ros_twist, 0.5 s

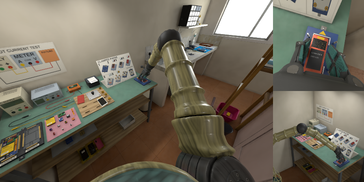R 946 -616 48, 48 13 -87, 17 -98 -6, 57. Base. Camera 124 -46 635, 67 -40 -62, -51 -86 0

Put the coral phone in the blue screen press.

twist: {linear: {x: 0.007, y: -0.004, z: -0.003}, angular: {x: 0.00, y: 0.00, z: 0.00}}
gripper: {position: 0.047}
cmd_vel: {linear: {x: 0.000, y: 0.000}, angular: {z: 0.000}}
